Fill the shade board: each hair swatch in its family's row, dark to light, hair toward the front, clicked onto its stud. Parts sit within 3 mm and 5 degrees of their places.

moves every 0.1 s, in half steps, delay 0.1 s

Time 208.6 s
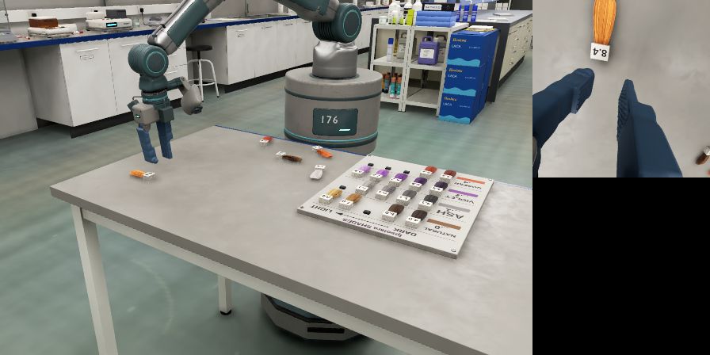C524 R431613537507599507561490579035e489500585

R465520504500490504500
R484516500
hold
hold
hold
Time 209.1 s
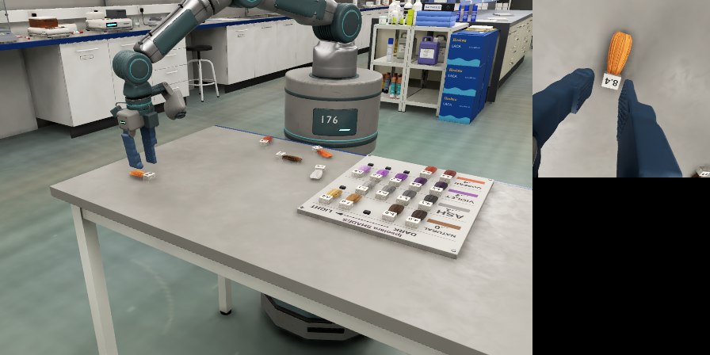C524 R424617537505600507556491582035e486506585

R502496502
hold
R504496502
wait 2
R504496500
hold
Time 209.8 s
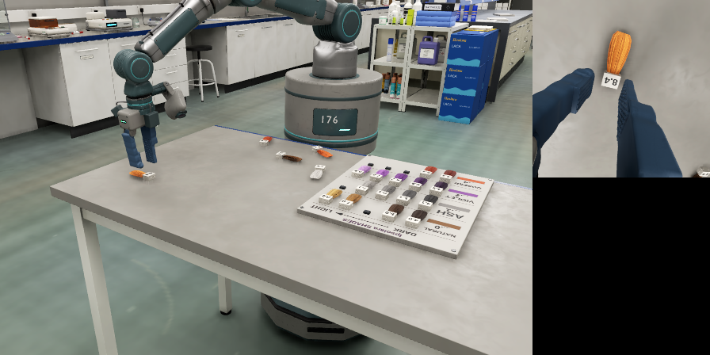C524 R424616538505600507556491582035e487505585

hold
R506520505
R509544505
R510546503
R504530502
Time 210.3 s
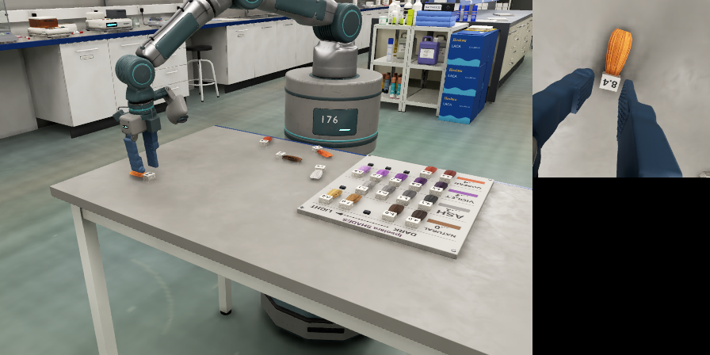C524 R426623538505600507556491582035e486509584

R502514502
R504508502
hold
R502498502
hold
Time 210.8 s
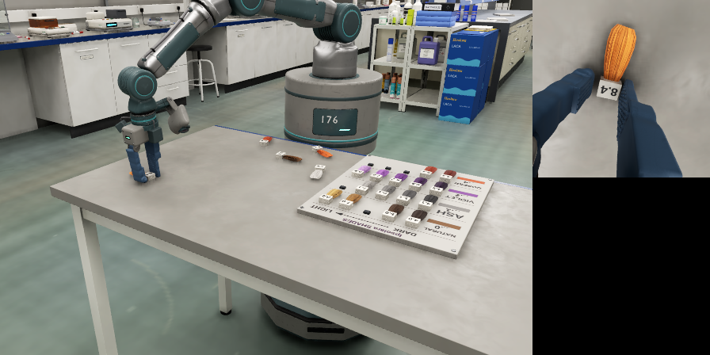C524 R426627538505600507556491582035e486511584

hold
R502496502500500500465
hold
hold
hold
hold
